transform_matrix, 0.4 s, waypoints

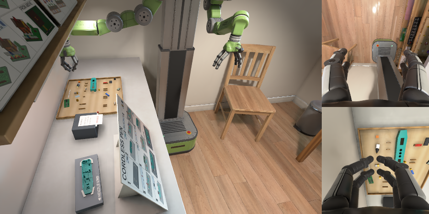R 58 -770 155, 0 0 -100, 1 100 0, 6, tips 19 -11 147, 18 11 147, -18 11 147, -18 -11 147. L 344 171 260, 0 0 -100, 0 -100 0, 126, tips 18 74 147, 18 -74 147, -18 -74 147, -18 74 147. Base. Camera 1233 -475 734, -75 21 -63, 23 97 5
right matrix: -1.000 0.011 0.002 0.058 0.011 1.000 0.000 -0.770 -0.002 0.000 -1.000 0.155; gripper: 0.006; thumb: 0.019 -0.011 0.147; index: 0.018 0.011 0.147; middle: -0.018 0.011 0.147; ring: -0.018 -0.011 0.147
left matrix: 1.000 0.000 0.003 0.344 0.000 -1.000 0.001 0.171 0.003 -0.001 -1.000 0.260; gripper: 0.126; thumb: 0.018 0.074 0.147; index: 0.018 -0.074 0.147; middle: -0.018 -0.074 0.147; ring: -0.018 0.074 0.147
base: 0.000 0.000 0.000

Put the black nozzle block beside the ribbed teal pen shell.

right matrix: -1.000 0.011 -0.002 0.059 0.011 1.000 -0.001 -0.770 0.002 -0.001 -1.000 0.063; thumb: 0.019 -0.011 0.146; index: 0.018 0.010 0.147; ring: -0.018 -0.011 0.146
left matrix: 1.000 0.000 -0.001 0.348 0.000 -1.000 0.001 0.172 -0.001 -0.001 -1.000 0.166
